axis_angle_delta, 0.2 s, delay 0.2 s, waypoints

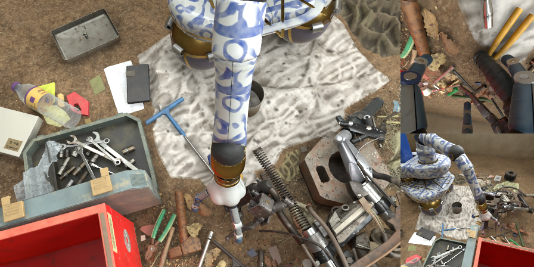R 612 -258 68, 34 -11 -93, 42 91 5, 140, tips 0 -78 147, 67 39 147, -69 40 146. Camera 750 -337 991, -37 8 -93, 29 96 -3

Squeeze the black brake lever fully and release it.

position: -3.2 -1.4 6.4; rotation: -0.20 0.55 0.81 1.0; gripper: 13.9; thumb: 0.0 0.1 0.0; index: 0.2 0.1 -0.1; middle: 0.1 -0.1 0.0
